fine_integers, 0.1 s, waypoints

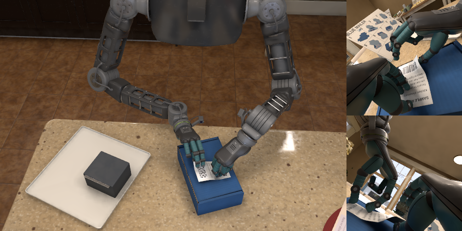R 489 31 120, 80 27 -53, 50 16 85, 44, tips 15 16 124, 24 75 125, 6 75 125, -10 41 66. L 487 114 94, 4 -5 -100, -60 80 -7, 20, tips 15 -29 124, 24 -64 126, 6 -64 125, -10 -40 66. Base. Camera 1222 31 1150, -67 -7 -74, -8 100 -2
48925,3145,12034,13716,18999,10566,4356,1510,1630,12377,2381,7500,12517,583,7473,12505,-991,4055,6568,48689,11443,9396,-9893,29516,-932,2018,1533,-2915,12424,2396,-6441,12555,618,-6425,12499,-1040,-4031,6648,0,0,0

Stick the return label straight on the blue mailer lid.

48862,3099,11974,13846,18864,10490,4296,1525,1639,12450,2379,7505,12515,580,7479,12502,-990,4057,6511,48337,11390,10646,-9700,29611,-842,2097,1509,-2808,12461,2397,-6458,12560,616,-6440,12506,-1042,-4031,6657,-12,2,-1
